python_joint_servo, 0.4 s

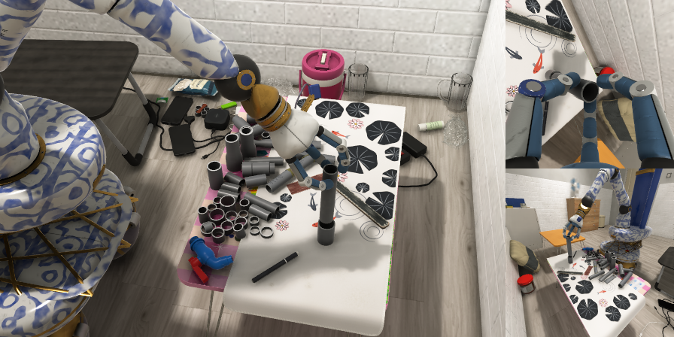R joints 4 37 11 100 131 -8 -76, 694 48 505, 62 5 -78, 47 -82 32, 26, tips 0 -23 147, 16 10 145, -19 11 147. Torso joints 100. Camera 753 -681 1236, -19 69 -70, 98 21 -6
arm.servo_j([0.072, 0.644, 0.198, 1.742, 2.286, -0.134, -1.325])
arm.gripper.move(0.026)
arm.move_thumb(0.000, -0.023, 0.147)
arm.move_index(0.016, 0.010, 0.145)
arm.move_middle(-0.019, 0.011, 0.147)
torso.move(0.100)

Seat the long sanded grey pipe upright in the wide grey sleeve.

arm.servo_j([0.039, 0.648, 0.149, 1.752, 2.274, -0.099, -1.293])
arm.gripper.move(0.012)
arm.move_thumb(0.000, -0.019, 0.145)
arm.move_index(0.015, 0.009, 0.145)
arm.move_middle(-0.015, 0.008, 0.145)
